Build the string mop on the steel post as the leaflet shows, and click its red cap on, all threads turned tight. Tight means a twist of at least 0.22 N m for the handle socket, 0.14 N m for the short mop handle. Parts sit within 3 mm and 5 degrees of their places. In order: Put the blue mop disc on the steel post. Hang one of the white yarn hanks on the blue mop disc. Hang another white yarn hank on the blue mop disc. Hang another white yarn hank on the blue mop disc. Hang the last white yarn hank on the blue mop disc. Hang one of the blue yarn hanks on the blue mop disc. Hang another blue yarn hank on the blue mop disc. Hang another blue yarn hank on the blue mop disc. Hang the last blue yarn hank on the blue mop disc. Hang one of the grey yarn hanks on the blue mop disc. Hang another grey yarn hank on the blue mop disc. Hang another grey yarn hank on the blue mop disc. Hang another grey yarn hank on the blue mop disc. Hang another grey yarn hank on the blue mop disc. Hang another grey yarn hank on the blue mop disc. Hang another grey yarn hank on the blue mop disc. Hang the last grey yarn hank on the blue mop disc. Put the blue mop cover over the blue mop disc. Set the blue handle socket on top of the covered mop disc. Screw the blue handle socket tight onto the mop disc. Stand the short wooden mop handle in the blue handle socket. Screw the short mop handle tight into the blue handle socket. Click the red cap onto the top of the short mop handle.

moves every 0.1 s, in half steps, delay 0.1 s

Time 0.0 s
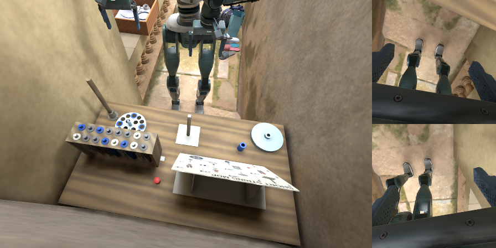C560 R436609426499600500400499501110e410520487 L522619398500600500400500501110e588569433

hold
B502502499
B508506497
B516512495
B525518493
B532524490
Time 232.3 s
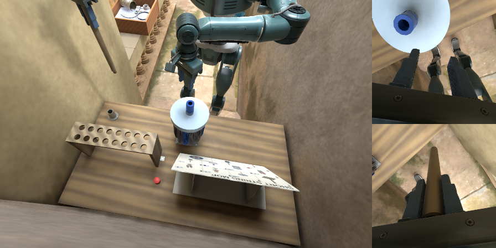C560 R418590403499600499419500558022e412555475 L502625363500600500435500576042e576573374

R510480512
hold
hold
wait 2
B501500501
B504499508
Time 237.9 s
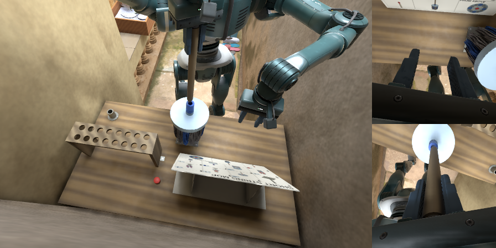C560 R506576349500600499409500459022e436538369 L555625321500600500405500532042e613573368

hold
hold
R501508502
R503518501
R500520500
R500516500
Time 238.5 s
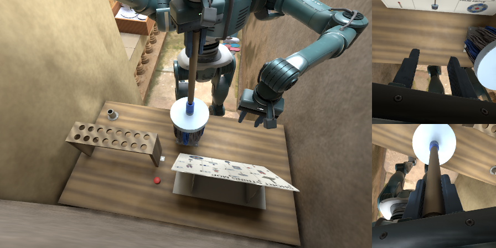C560 R507579349500600499409500459022e435539368 L555625321500600500405500532042e613573368

hold
hold
hold
R499510498
hold
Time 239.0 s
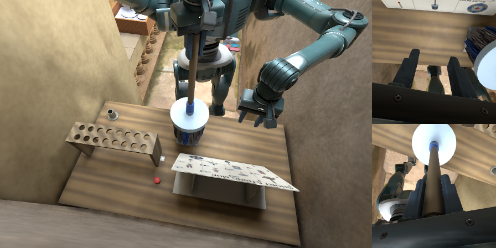C560 R507580349500600499409500459022e435539368 L555625321500600500405500532042e613573368

hold
hold
R501510497500542500500e499488510
R502510499500586500500e499480517
R500510500500608500500e501478521
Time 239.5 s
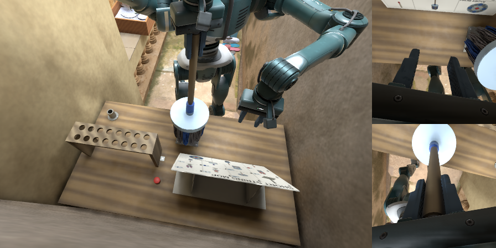C560 R507580349500600499403500478022e435538369 L555625321500600500405500532042e613573368

R500510500500608500500e501478521
R499510498500610500500e501478521
R499510498500610500500e503478519
R500510500500610500500e504478521
R500510500500610500500e502490511
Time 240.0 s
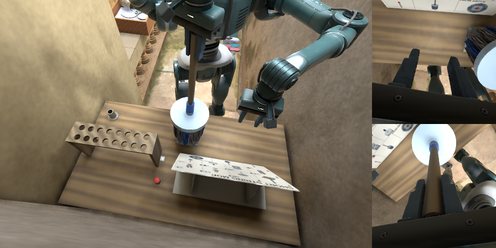C560 R507580349500600499427501568022e436532374 L555625321500600500405500532042e613573368

R500510500500610500500e499498503
R499510498500610500500e497502499
R499510498500610500500e498504497
R499510498500610500500e498500501
R499510498500610500500e498500501
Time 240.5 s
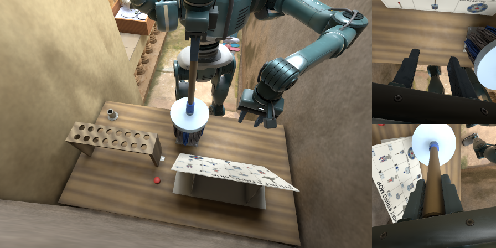C560 R507580349500600499515501599022e437530376 L555625321500600500405500532042e613573368

R500510500500610500500e499498503
R500510500500610500500e499504498
R500510500500610500500e499502498
R499510498500610500500e498502497
R499510498500610500500e498502497
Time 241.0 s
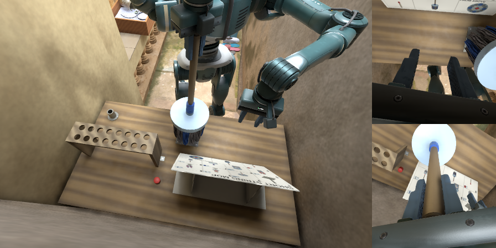C560 R507581349500600498586501552022e437530376 L555625321500600500405500532042e613573368

R499510498500610500500e500502500
R499508498500610500500e499504498
R502508499500610500500e499502498
R500508500500610500500e499502498
R500508500500608500500e498504497
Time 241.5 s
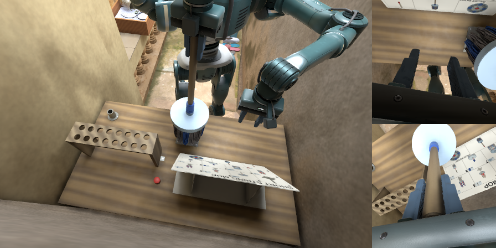C560 R507581349500600499586499449022e437530376 L555625321500600500405500532042e613573368

R499508498500608500500e498500501
R499508498500610500500
R500508500500604500500
R500508500500568500500
hold
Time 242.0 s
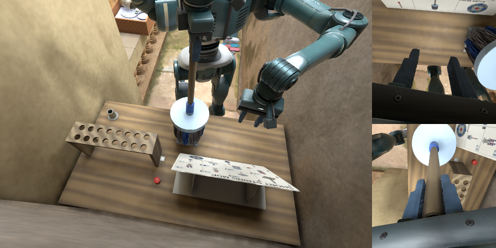C560 R507581349500600499518499402022e438528378 L555625321500600500405500532042e613573368

hold
hold
R500508500500502500514
hold
hold
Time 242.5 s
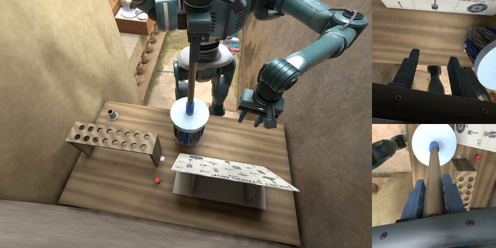C560 R507582349500600499506499400030e438527379 L555625321500600500405500532042e613573368

hold
R500500500500476500500
R500500500502432499500
R499500498502400499500
R499500498500390500500e490526478
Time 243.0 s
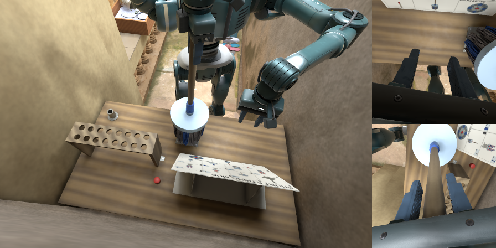C560 R507582349500600499536499407036e437529377 L555625321500600500405500532042e613573368

R500500500500388500500
R501500502500388500500
R500500500500388500500e494524480
R499502498500388500500
R500502500500388500500
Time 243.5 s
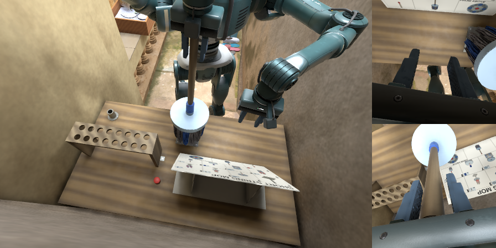C560 R507582349500600499596500471036e435536371 L555625321500600500405500532042e613573368

R500500500500388500500e498522482
R500500500500388500500
R500500500500388500500
R500502500500388500500e501522483
R500500500500388500500
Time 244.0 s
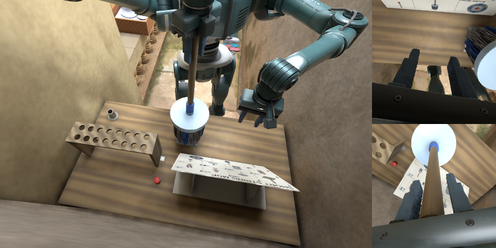C560 R507582349500600498569501572036e435542366 L555625321500600500405500532042e613573368

R500500500501388502500
R500500500501388502500e502520485
R500500500500390500500
R500500500502388499500
R500502500500388500500e503520486
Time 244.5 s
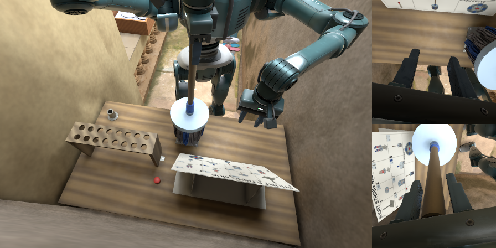C560 R507582349500600498486502599036e435547362 L555625321500600500405500532042e613573368

R500500500500388500500e503508493
R500500500501390502500e500500500
R500500500501390502500
R500500500500388500500e500500500
R500500500500388500500e500500500
